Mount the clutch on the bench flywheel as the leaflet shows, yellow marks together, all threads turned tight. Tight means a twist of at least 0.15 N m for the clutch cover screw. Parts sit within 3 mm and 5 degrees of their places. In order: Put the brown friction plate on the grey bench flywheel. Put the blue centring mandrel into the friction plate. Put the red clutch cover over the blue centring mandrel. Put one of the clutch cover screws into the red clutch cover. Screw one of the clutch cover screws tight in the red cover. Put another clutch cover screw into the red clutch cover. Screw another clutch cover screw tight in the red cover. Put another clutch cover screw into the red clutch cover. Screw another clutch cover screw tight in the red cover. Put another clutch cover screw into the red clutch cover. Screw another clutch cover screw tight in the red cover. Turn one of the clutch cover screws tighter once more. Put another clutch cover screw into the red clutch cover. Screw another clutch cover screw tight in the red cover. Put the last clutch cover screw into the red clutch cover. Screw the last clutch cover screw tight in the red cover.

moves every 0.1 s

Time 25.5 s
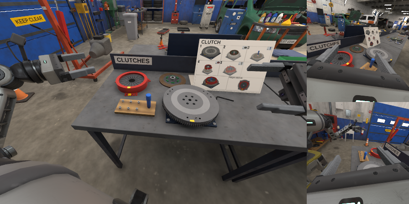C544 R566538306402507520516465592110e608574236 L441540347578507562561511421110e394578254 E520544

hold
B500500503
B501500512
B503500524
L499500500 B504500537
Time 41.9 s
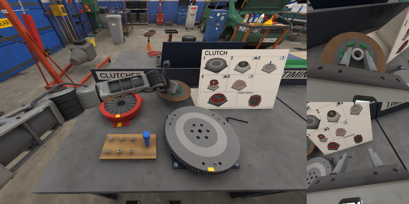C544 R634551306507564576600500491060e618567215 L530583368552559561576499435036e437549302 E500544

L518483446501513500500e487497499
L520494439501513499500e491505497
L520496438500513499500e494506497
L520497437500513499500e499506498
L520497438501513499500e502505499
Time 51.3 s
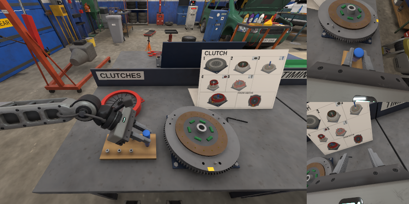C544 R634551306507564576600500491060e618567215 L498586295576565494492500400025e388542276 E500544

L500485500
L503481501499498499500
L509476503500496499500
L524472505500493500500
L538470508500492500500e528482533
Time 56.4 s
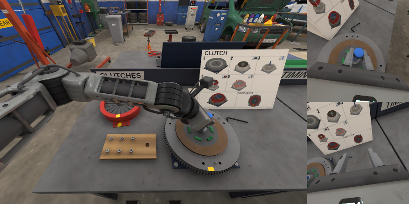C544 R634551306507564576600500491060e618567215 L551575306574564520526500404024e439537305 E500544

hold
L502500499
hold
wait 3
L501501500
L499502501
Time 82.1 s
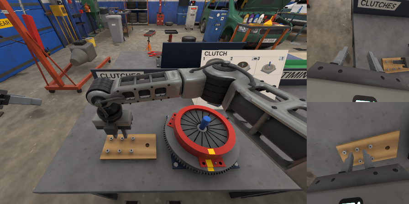C544 R469596301500600499600500499028e541534304 L398557312512575565598501481060e374536211 E500544

R500506501 L439492490509483499500e513514467
L441491490509484499500e512512474
R500500500 L449493491507487500500e509508483
L460494493505490500500e506506489
L472495496504492500500e504504494
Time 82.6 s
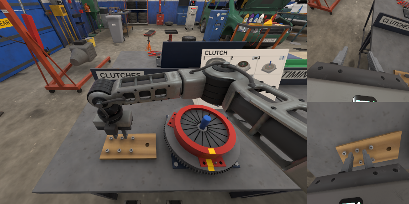C544 R469596301500600500600500499028e541535304 L373553307498566575600500503060e379541199 E500544

L482497497503494500500
L491499499
L497500500
hold
hold
R499507502500498499500
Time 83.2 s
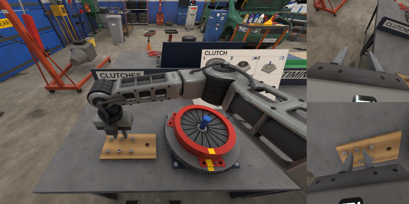C544 R469596301500600500600500499028e541535303 L368552307494564576600500508060e380542198 E500544

R499514504500497499500
R499514502
R500510501500499500500
hold
hold
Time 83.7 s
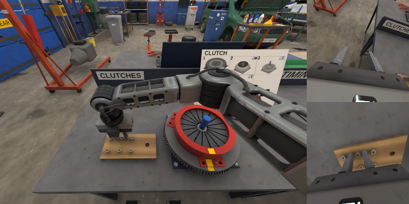C544 R469602302501600499600499502028e540538303 L368552307494564576600500508060e380542198 E500544

hold
R500500500500500500472
hold
hold
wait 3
R499495499
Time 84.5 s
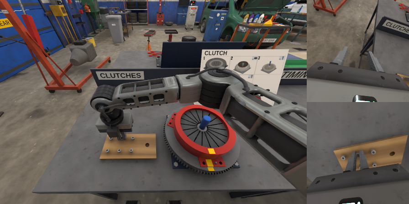C544 R469601302501600499600499502012e540538303 L368552307494564576600500508060e380542198 E500544

R499489499
R500485500500501500500
R503483501500503500500
R513479502500507500500
R525476503500511500500
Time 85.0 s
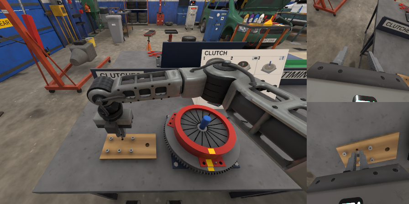C544 R471593302500600500600500497012e543533304 L368552307494564576600500508060e380542198 E500544

R541475506500514500500
R553476507500516500500
R559477507500517499500
R559477507500517499500
R559477507499518499500
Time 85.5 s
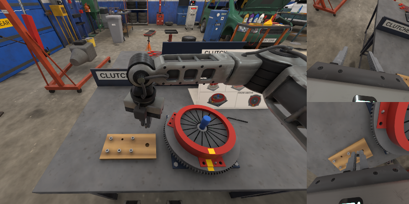C544 R498580306500600500595500468012e570526304 L368552307494564576600500508060e380542198 E500544

R559477507499518500500
R559477507499517500500
R559477508500517499500e553487474
R559478508500518499500
R560479507500518499500
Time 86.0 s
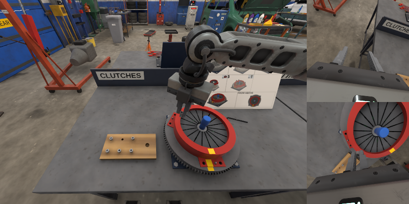C544 R529568310500600500579500439012e599521292 L368552307494564576600500508060e380542198 E500544

R561486507499517499500
R562494508499517500500
R562504508500517500500
R561512508500517499500
R557517507500517499500
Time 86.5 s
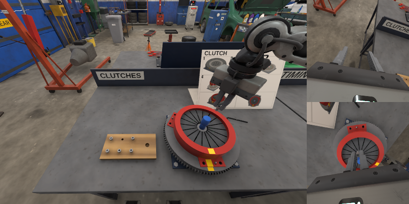C544 R562567314500600499556500417012e619524271 L368552307494564576600500508060e380542198 E500544

R551518506500515499500
R535523504500510499500
R517528502500505500500
R504530501500502500500
R499528500
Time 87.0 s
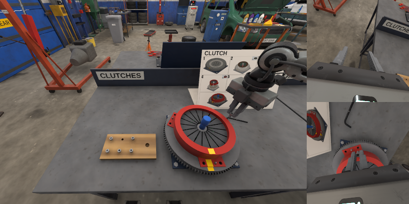C544 R578580315500600499542499409012e625528261 L368552307494564576600500508060e380542198 E500544

R497521499
R498514499e500500501
R498506500
hold
R500500500
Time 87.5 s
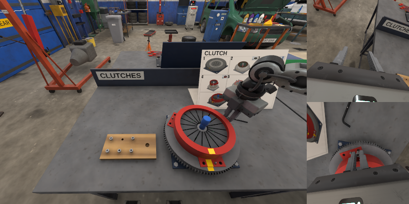C544 R577586315500600499542499409012e625529262 L368552307494565576600500508060e380542198 E500544

hold
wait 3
R502502499
R502503499
R501505499
R500505500
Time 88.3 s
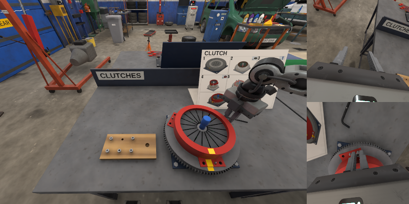C544 R577588315500600499542499409012e625530261 L368552307494564576600500508060e380542198 E500544

R500505500
R500505500
R499505500
R499505500
R500506500
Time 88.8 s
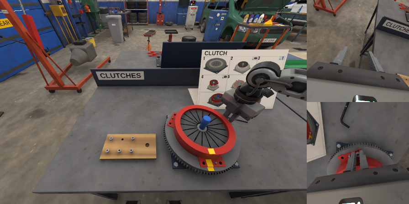C544 R577590315500600499542499409012e625530261 L368552307494565576600500508060e380542198 E500544

R500506500
R500500500
hold
hold
hold
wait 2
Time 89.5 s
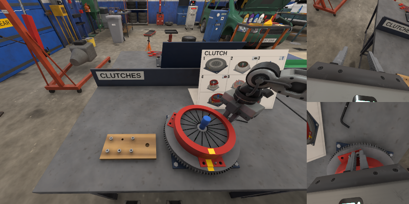C544 R577591315500600499542499409012e625531261 L368552307494564576600500508060e380542198 E500544

R500500500500500500510
R500500500500500500507
R501500500
R507501502500503500500
R514502506500506500500
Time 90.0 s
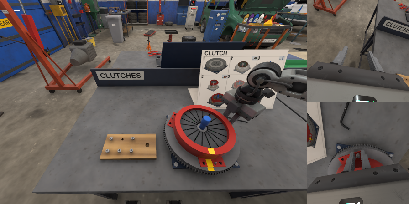C544 R578591315500600499540499409019e625531261 L368552307494564576600500508060e380542198 E500544

R511502509500508500500
R502501511500508500482
R493500507
R488500499
R494500487
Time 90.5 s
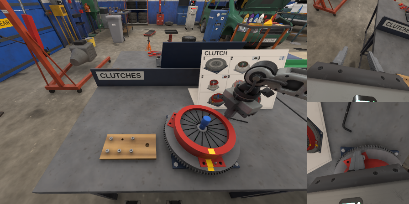C544 R579591318501600500531500405000e624531263 L368552307494565576600500508060e380542198 E500544

R501500477500500500500
R505500477
R505500489
R502500508
R497500520
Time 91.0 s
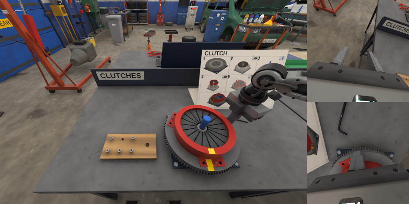C544 R582591315501600500531500405000e626531258 L368552307494564576600500508060e380542198 E500544

R490501516
R488500503
R494500488
R501500477
R505500476
